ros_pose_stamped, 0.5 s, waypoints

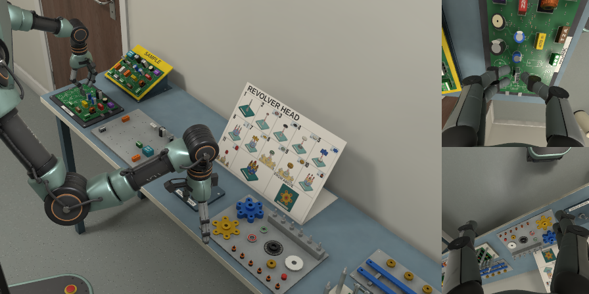R 509 -357 244, 0 0 -100, 0 100 0, 126, tips 0 -75 146, 12 74 147, -12 74 147. L 320 589 61, 2 2 -100, -89 -46 -2, 17, tips 0 18 145, 12 -16 147, -12 -16 147. Base. Camera 229 -1244 1245, 27 72 -64, 95 -30 6
right_pose: {position: {x: 0.5085, y: -0.3568, z: 0.2440}, orientation: {x: 0.000, y: -1.000, z: 0.000, w: 0.001}}
right_gripper: {position: 0.1261}
right_thumb: {thumb_x: 0.0000, thumb_y: -0.0749, thumb_z: 0.1456}
right_index: {index_x: 0.0115, index_y: 0.0736, index_z: 0.1467}
right_middle: {middle_x: -0.0115, middle_y: 0.0736, middle_z: 0.1467}
left_pose: {position: {x: 0.3203, y: 0.5890, z: 0.0609}, orientation: {x: -0.856, y: 0.518, z: -0.003, w: 0.010}}
left_gripper: {position: 0.0168}
left_thumb: {thumb_x: 0.0000, thumb_y: 0.0175, thumb_z: 0.1454}
left_index: {index_x: 0.0115, index_y: -0.0165, index_z: 0.1465}
left_middle: {middle_x: -0.0115, middle_y: -0.0163, middle_z: 0.1468}
base: {forward: 0.0000, left: 0.0000, turn_left: 0.000}

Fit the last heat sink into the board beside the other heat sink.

right_pose: {position: {x: 0.5092, y: -0.3573, z: 0.2434}, orientation: {x: 0.000, y: -1.000, z: 0.000, w: 0.001}}
left_pose: {position: {x: 0.4222, y: 0.4504, z: 0.0630}, orientation: {x: -0.970, y: 0.241, z: -0.009, w: 0.008}}
left_gripper: {position: 0.0191}
left_thumb: {thumb_x: 0.0000, thumb_y: 0.0185, thumb_z: 0.1454}
left_index: {index_x: 0.0115, index_y: -0.0174, index_z: 0.1465}
left_middle: {middle_x: -0.0115, middle_y: -0.0176, middle_z: 0.1468}
base: {forward: -0.0001, left: -0.0001, turn_left: 0.000}
